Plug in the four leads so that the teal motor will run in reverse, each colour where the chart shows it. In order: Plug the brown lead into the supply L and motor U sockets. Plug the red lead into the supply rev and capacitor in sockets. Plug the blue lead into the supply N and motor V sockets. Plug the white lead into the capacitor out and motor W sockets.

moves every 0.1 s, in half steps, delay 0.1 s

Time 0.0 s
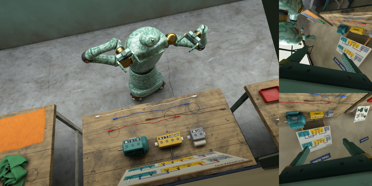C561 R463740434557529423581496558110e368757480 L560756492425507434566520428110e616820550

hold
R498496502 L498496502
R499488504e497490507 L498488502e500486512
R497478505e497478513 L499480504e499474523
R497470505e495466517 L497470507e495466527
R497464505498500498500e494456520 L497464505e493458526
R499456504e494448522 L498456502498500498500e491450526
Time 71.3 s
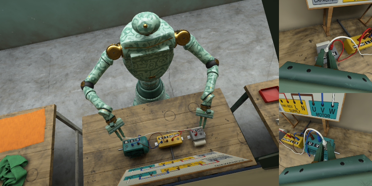C561 R447776315544558431419492442012e381757410 L579798337483558420404508526012e608767451

R513508465487516476500 L502508471481484518500
R505506476490512484500 L500506482486490513500
R503506485494508491500 L500504490491494508500
L501502496495496503500
L500502500
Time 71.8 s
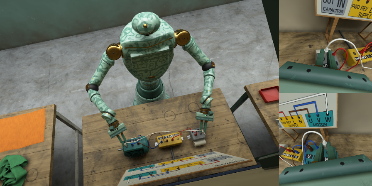C561 R450777309544547424414499450012e386763410 L580799332485547413401500517012e603772451

R498498500500500498500
hold
R498500502500500500500
hold
R500504502 L498502500
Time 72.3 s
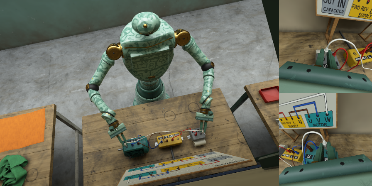C561 R449777309544547424414500450012e385763410 L580799333486547413401500517012e603773452

R500508500 L498508500
R500514500 L500514502502500502500
R498518502 L500516502
R500518502 L500516502500500500500
R500516500 L498514502
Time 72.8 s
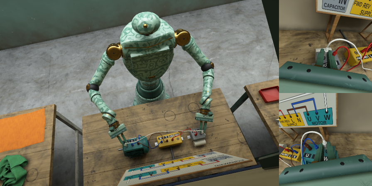C561 R449781309544547424414500450012e386765411 L580803333485547413401500517012e602773451

R500514500 L498512502
R500512500 L500512500
R500514500 L500514500
R500516500 L500516500
R500510502 L498512500
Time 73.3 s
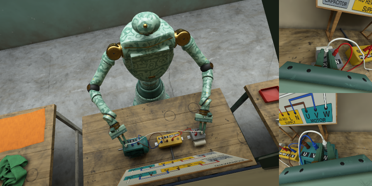C561 R450785309545547424414500449012e387766412 L580806333485547413401500516012e601774452

hold
hold
hold
R500514500 L498510500
R500522502 L498518500
R500526500 L498524500
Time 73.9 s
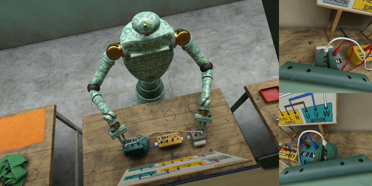C561 R450786309545546423414500450012e387767412 L580807333486546413401500516012e600775452

R500526500 L498528500
hold
hold
R500504500 L498508500
R500496500 L498498500
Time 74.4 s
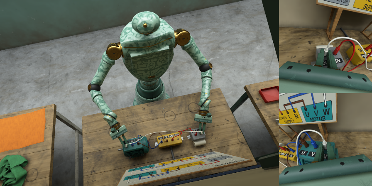C561 R450787309545545423414500450012e387768412 L580809333486545412401500516012e600776452

R500494500 L498496500
hold
hold
R500498502500500500516 L498498500500502500516
R498500502 L498500502
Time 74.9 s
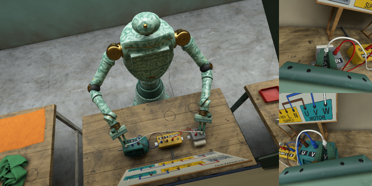C561 R450787309544547424414500450020e387767412 L580808332485547413401500517026e601775451

R494500509 L502498510
R488498521 L504496522
R477486537500500502500 L510486541502500500500
R466478552505500503500 L517478562506500501500
R448468566512500508500 L529468580514500499500
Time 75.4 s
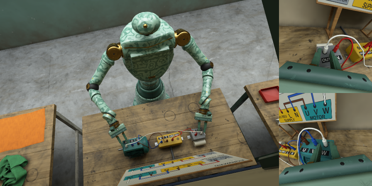C561 R445785316544549424414499450028e380764417 L582806340485549414401500517028e605774459

R437462570520500510509 L537460588522500496509
R432460567525498513500 L542458585527500494500
R436460558528498515522 L542460577530500496521
R446466544526498515500 L537466562530500496500
R456472534523498514521 L532474546525500495522
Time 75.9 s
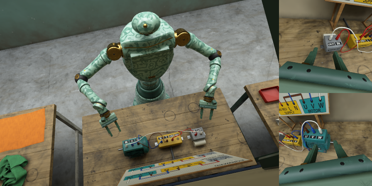C561 R429775331537567436414500450059e365745424 L592796361488568427401500517058e620757470

R468480523516500509500 L523480530520500496500
R480488514509500506500 L514486518512500500500
R491496506505500503500 L508494509
L505498503502500500500
hold
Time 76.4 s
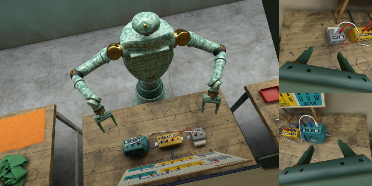C561 R424772335533574442414499449080e363740425 L595793365489574434401499517080e622752471

hold
hold
hold
R500498500
hold
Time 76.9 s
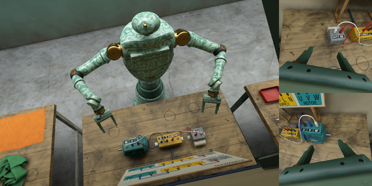C561 R424772335533574442414499449080e363740425 L595793365489575434401500517080e622752471

hold
hold
hold
hold
hold
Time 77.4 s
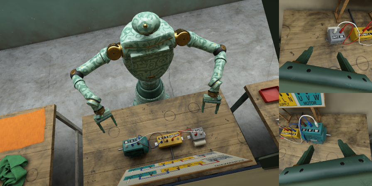C561 R424772334533574442414499449080e363740425 L595793365489575434401500517080e622752471

done
